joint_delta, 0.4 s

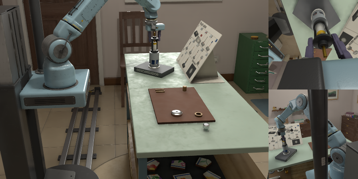R joints -27 41 14 83 -29 68 -79, 534 340 199, 0 1 -100, 97 24 0, 44. Torso joints 539. Base. Camera 328 -1369 612, 6 92 -39, 100 -7 -1

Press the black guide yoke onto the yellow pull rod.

R500505500501500495502490 B500500500
